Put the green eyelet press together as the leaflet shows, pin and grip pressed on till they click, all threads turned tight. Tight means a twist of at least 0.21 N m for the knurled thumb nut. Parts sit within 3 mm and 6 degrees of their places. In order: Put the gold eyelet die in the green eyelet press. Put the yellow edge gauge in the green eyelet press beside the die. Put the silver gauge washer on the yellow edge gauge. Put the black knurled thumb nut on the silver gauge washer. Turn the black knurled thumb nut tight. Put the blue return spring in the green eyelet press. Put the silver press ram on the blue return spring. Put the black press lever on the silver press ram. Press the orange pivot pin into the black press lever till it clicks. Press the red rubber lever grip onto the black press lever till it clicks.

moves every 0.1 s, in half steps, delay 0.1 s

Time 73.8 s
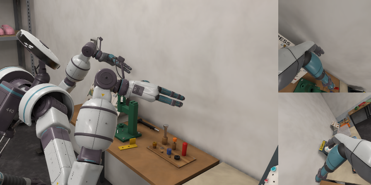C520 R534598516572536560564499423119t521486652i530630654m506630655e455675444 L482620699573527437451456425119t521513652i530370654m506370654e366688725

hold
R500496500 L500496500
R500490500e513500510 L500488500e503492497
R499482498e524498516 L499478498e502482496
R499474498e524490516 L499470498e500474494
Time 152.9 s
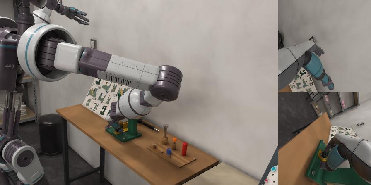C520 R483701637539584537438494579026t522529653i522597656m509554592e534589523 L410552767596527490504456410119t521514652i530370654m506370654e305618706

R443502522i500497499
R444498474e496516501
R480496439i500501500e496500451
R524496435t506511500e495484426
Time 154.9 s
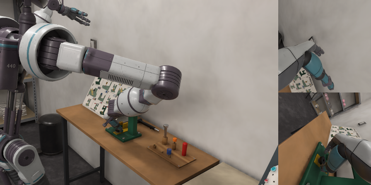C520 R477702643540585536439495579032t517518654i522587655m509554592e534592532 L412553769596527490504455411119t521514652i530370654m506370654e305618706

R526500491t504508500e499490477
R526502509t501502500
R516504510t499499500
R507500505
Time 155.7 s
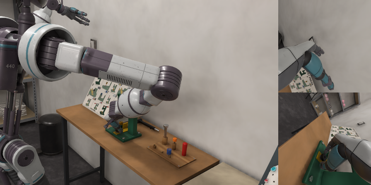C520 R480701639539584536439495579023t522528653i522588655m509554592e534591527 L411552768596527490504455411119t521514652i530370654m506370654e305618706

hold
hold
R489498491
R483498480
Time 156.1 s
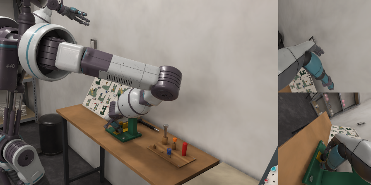C520 R480702640539584536439495579023t522528653i522588655m509554592e534591527 L411553768596527490504455411119t521514652i530370654m506370654e305618706

R494500468
R514500467
R537500495
R549500530e504486515
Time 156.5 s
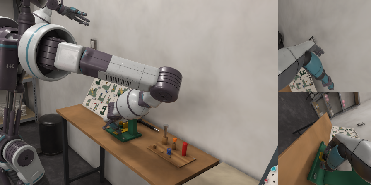C520 R479701634539584536439495579025t522528653i522592655m509554592e533590522 L411553768596527490503455411119t521514652i530370654m506370654e305618706

R523502559i499491499e508498553
R478502563i500488499e505514574
R444502524i500495500e500522550
R445498475i500500501e496516501
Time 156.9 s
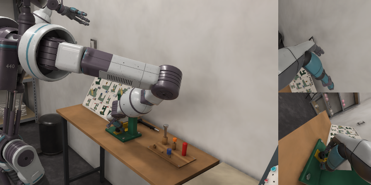C520 R482702643539585536439495579023t521528653i522588654m509554592e534590530 L411553768596527490504455411119t521514652i530370654m506370654e305618706

R480498439i500502500e494502450
R524496435t505510499e494486424
R556500476t502504499e498480452
R556502526e503486503
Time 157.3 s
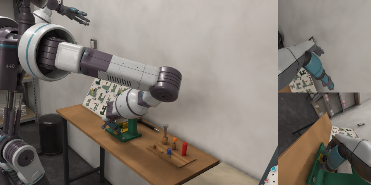C520 R479701634539584536439495579025t522528653i522592655m509554592e533590521 L410552767596527490503456410119t521514652i530370654m506370654e305618706

R526504562t499499500i499493499e507500552
R479504565i499488499e505512574
R443502522i500495500e500520550
R445496475i500499500e496516501
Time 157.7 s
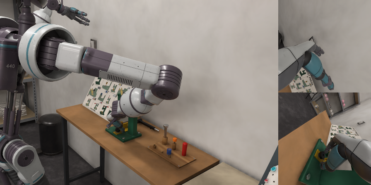C520 R482702643539585536439495579023t521528653i522589654m509554592e534590530 L411553768596528490504455411119t521514652i530370654m506370654e305618706

R480498439t503506500i500501500e494504450
R524496435t505510499e494486424
R556498476t502504500e498480452
R556502526t500501500e504484502
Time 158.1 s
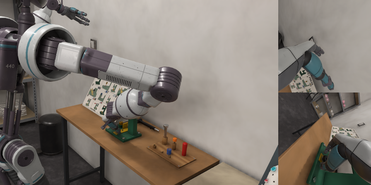C520 R479701633539584536439494579024t522528653i522592655m509554592e533590521 L410552767596527490503456410119t521514652i530370654m506370654e305618706

R524504563t499499500i499493499e507500552
R480502566i500488499e505512574
R444502521e500520550
R443500472i500499500e496518501
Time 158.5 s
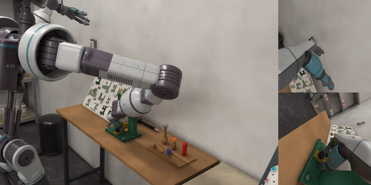C520 R482702644539585536439494579023t521528653i522589654m509554592e534590530 L411553768596527490504455411119t521514652i530370654m506370654e305618706

R481496440t504505500i500501500e494502450
R525496437t505510499e494486424
R556500476t502504500e498480452
R557500528t500501500e504484502
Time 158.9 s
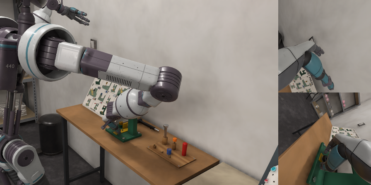C520 R478701635540584536439495579023t521527653i522588654m509554592e533591523 L410553768596527490503455411119t521514652i530370654m506370654e305618706

R524502563t500499500e507500552
R479504565i500488499e505514574
R444502524i500495500e500520550
R444498474i500499500e496518501
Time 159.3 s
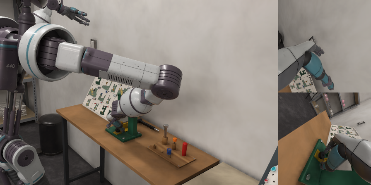C520 R480702645539585536439495579025t521526653i522588654m509554592e534591532 L411553768596527490504455411119t521514652i530370654m506370654e305618706

R480496439i500501500e494502450
R524496435t504510500e494486424
R557498478t501504500e497480450
R557502528t500501500e504484502
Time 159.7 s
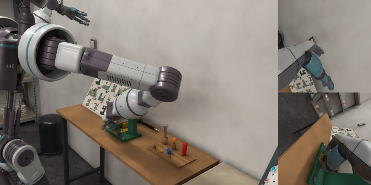C520 R478701635540584536439495579024t521527653i523588655m509554592e533591523 L410552768596527490503455411119t521514652i530370654m506370654e305618706

R526504562t500499500e507500552
R479504565i500488499e505512574
R444500524i500495500e500520550
R443496472i500499500e496518501
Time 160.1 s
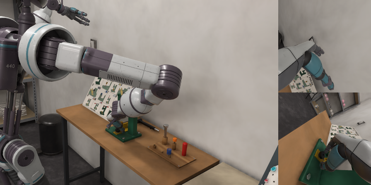C520 R482702644539585536439495579023t522528653i523589655m509554592e534590530 L411553768596527490504455411119t521514652i530370654m506370654e305618706

R478498437e496504449
R525496437t504510499i499501500e494486424
R557498478t501504499e498478452
R556500526t500501500i500501500e504484502
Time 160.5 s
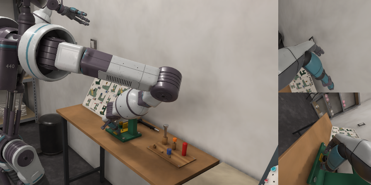C520 R478701635540584536439495579023t521527653i522588655m509554592e533591523 L410552768596527490503455411119t521514652i530370654m506370654e305618706

R526504562t500499500i500492499e507500552
R479504565i500487499e505512574
R444500524i500495499e500520550
R442498475i499500500e495518504
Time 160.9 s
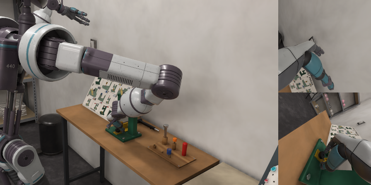C520 R482702644539585536439494579023t521528653i522588655m509554592e534590531 L411553768596527490504455411119t521514652i530370654m506370654e305618706

R471496456t503505500i500502500e495508470
R507496465t505510500e497496463
R528502490e499492477
R526504509t500501500e500494494
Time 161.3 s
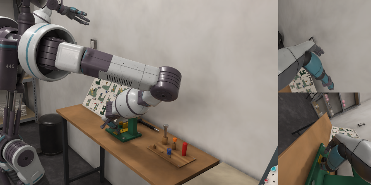C520 R476701638540584536439495579024t521527653i522588654m509554592e534591528 L410552767596527490503456410119t521514652i530370654m506370654e305618706

R516500516e501496504
R504502505500500500500e501498504
hold
Rt500499500
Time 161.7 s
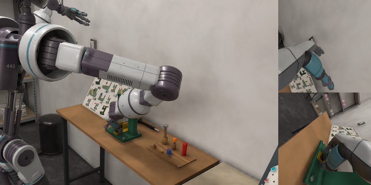C520 R480702639539585536439495579023t522528653i522588654m509554592e534591527 L411553768596527490504455411119t521514652i530370654m506370654e305618706

hold
hold
hold
hold
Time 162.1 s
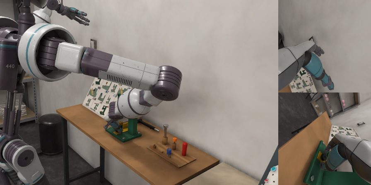C520 R480702639540584536439494579023t521528653i522588654m509554592e534590527 L411553768596527490504455411119t521514652i530370654m506370654e305618706

R491500492
R486500483
R495500470
R514500467
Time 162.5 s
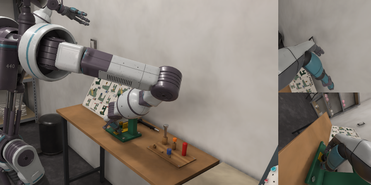C520 R478702637540584536439495579023t521528653i522588654m509554592e534591526 L411553768596527490504455411119t521514652i530370654m506370654e305618706

R536500496
R547500531i500495500
R522502560i500490500e508496556
R479504562i500487499e506510579
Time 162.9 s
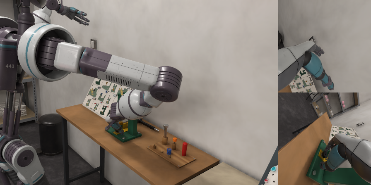C520 R484701638540584537439494579027t521527653i522594655m509554592e534589526 L410552768596527490504456410119t521514652i530370654m506370654e305618706

R446502522i500495499e500520550
R445498475i500501500e496518501
R481498440t503505499e496502451
R524498435t504509499e495486426
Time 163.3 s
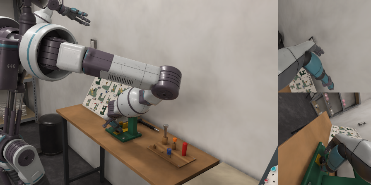C520 R477702642540584536439495579030t518520654i522586655m509554592e534592531 L412553769596527490504455411119t521514652i530370654m506370654e305618706

R556498476
R556500526t500501500
R526502562i499492499
R479504565t500499500i499487498
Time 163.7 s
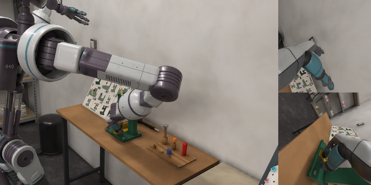C520 R483702636539584537438494578028t522529653i523598656m509554592e534589523 L410552767596527490504456410119t521514652i530370654m506370654e305618706

R444502524i500495499e500518552
R444498474i499500500e497514505
R480496439t503505500i500502500e496500451
R523498434t505510500e495488426
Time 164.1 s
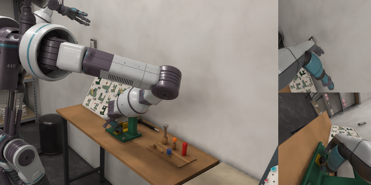C520 R476702640539585536439495579029t519522653i522587654m509554592e534592528 L411553768596527490503455411119t521514652i530370654m506370654e305618706

R556498476t502504500e497480450
R556502526t500501500e503484503
R526502562t499499500i499493500
R483506567i499488500
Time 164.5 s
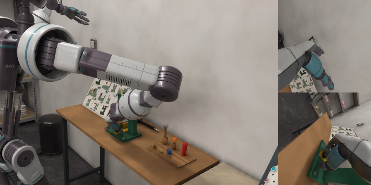C520 R484701638540584537438494579026t522529653i522595655m509554592e534589526 L410552767596527490504456410119t521514652i530370654m506370654e305618706

R445504525i500495500
R442498478i500499500
R471496456i500501500e497504474
R505496462501496502500t506510499e499486464
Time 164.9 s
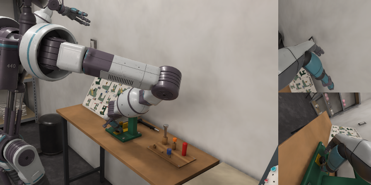C520 R477703642540584536439495579031t516519654i522587655m509554592e534592531 L412553769596527490504455411119t521514652i530370654m506370654e305618706

R527500485500468500500t503507499
R531504503500440500500t501502500
R525504508498444501500t500499500
R514502504498472501500
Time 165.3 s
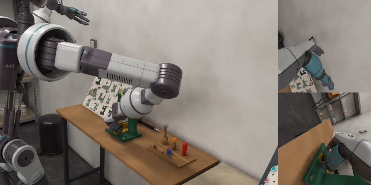C520 R479702638531584545423495564022t522529653i522588655m509554592e534586526 L410552768596527490504456411119t521514652i530370654m506370654e305618706

hold
hold
hold
hold
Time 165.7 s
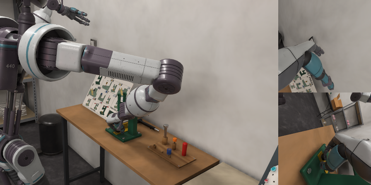C520 R480702639525584548416494554023t522528653i522588655m509554592e535583528 L411553768596527490504455411119t521514652i530370654m506370654e305618706

hold
hold
R497500500500506500500
R486498496500532500500
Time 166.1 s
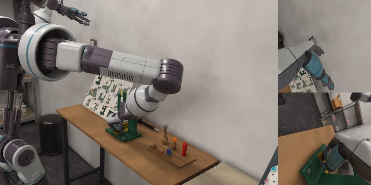C520 R480703639525584548416494554023t522528653i522588655m509554592e535583528 L411553768596527490504455411119t521514652i530370654m506370654e305618706

R478498492500562500500e491550489
R486498480500554500500e492542481
R504496468502526499500e492516462
R531498484
